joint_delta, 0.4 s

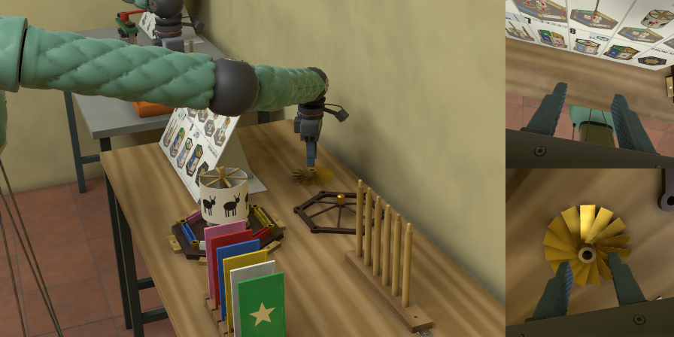R joints 75 10 -99 59 -97 73 -99, 923 54 57, 0 0 -100, -49 -87 0, 40. L joints 83 57 -92 127 -98 86 -110, 606 225 272, 0 0 -100, 0 -100 0, 50. Torso joints 778. Base. Camera 192 -1670 920, 28 86 -43, 94 -33 -4

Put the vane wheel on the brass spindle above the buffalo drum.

R492493496486494489496500 L500500500499500500500500 B500500500
